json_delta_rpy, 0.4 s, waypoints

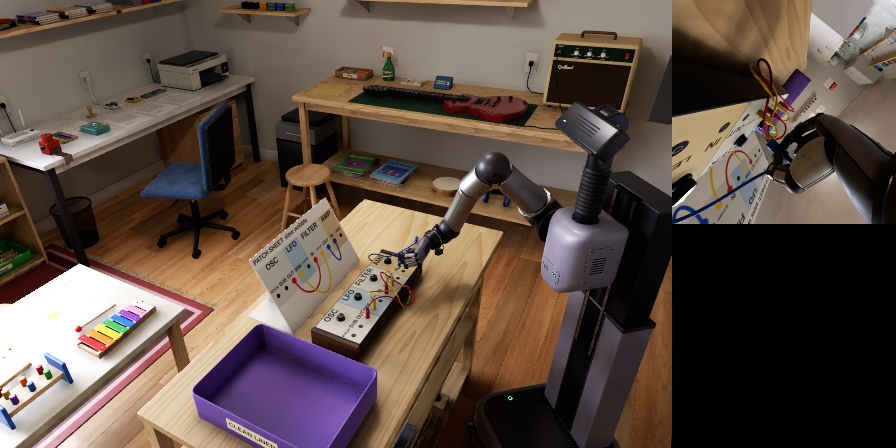R 517 -209 119, 91 -29 -28, 29 96 -5, 1, tips 16 28 90, 15 47 92, 6 38 52, -9 37 46. Base. Camera 911 1057 1068, -14 -84 -52, -98 18 -4

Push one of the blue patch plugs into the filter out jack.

{"arm": {"position": {"x": 7.8, "y": 6.1, "z": -26.6}, "thumb": {"thumb_x": 1.3, "thumb_y": 12.1, "thumb_z": -5.6}, "index": {"index_x": 3.1, "index_y": -11.8, "index_z": -7.2}, "middle": {"middle_x": 0.0, "middle_y": 0.0, "middle_z": 0.1}, "ring": {"ring_x": 0.0, "ring_y": 0.0, "ring_z": 0.1}}, "base": {"forward": 0.1, "left": 0.2, "turn_left": 0.0}}
